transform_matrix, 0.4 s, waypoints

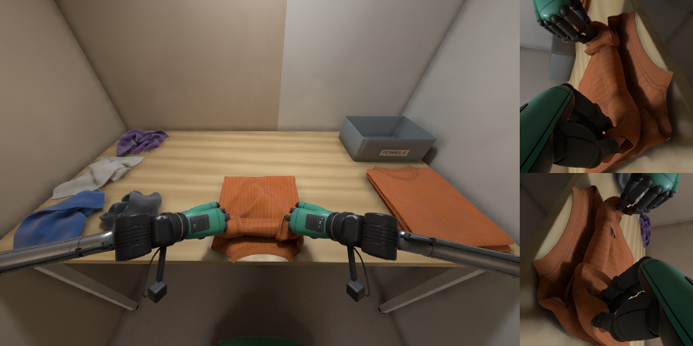R 414 -110 62, 57 -5 -82, 20 98 8, 1, tips 15 38 125, 21 55 126, 4 53 128, -12 47 121, -28 49 109. L 413 121 63, 57 5 -82, -20 98 -7, 0, tips 14 -39 125, 20 -55 126, 2 -52 127, -12 -47 121, -28 -49 110. Base. Head 0 34. Camera 144 0 500, 75 0 -67, 0 -100 0
right matrix: -0.797 0.196 0.571 0.414 0.205 0.977 -0.049 -0.110 -0.568 0.078 -0.820 0.062; gripper: 0.001; thumb: 0.015 0.038 0.125; index: 0.021 0.055 0.126; middle: 0.004 0.053 0.128; ring: -0.012 0.047 0.121; little: -0.028 0.049 0.109
left matrix: -0.796 -0.196 0.573 0.413 -0.201 0.978 0.055 0.121 -0.571 -0.071 -0.818 0.063; gripper: 0.000; thumb: 0.014 -0.039 0.125; index: 0.020 -0.055 0.126; middle: 0.002 -0.052 0.127; ring: -0.012 -0.047 0.121; little: -0.028 -0.049 0.110
base: 0.000 0.000 0.000
head: 0.000 0.602

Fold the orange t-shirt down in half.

right matrix: -0.789 0.195 0.583 0.413 0.201 0.978 -0.056 -0.111 -0.581 0.073 -0.810 0.061; gripper: 0.000; thumb: 0.021 0.083 0.098; index: 0.019 0.032 0.114; middle: 0.005 0.036 0.118; little: -0.028 0.050 0.109
left matrix: -0.786 -0.192 0.587 0.411 -0.197 0.979 0.056 0.121 -0.585 -0.071 -0.808 0.061; thumb: 0.021 -0.084 0.098; index: 0.019 -0.031 0.114; middle: 0.005 -0.037 0.119; ring: -0.012 -0.048 0.121; little: -0.028 -0.050 0.110
head: 0.003 0.601
